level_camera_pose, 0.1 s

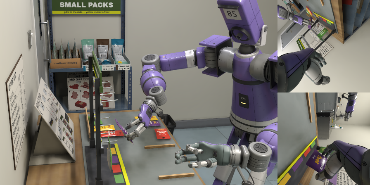R -36 617 1343, -82 54 -17, 20 0 -98, 63, tips 15 7 125, 24 85 125, 6 85 125, -10 40 63. L 145 506 906, -81 -11 -57, 58 -11 -81, 40, tips 15 -19 125, 24 -74 125, 7 -74 125, -10 -40 66. Base. Camera 757, 1 31 95, 100 -2 0
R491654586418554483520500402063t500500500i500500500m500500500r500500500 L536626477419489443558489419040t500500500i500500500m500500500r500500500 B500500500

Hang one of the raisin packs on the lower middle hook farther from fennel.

R489654585417553483520500402048t500504500i500499500m500498500 Lt499500500
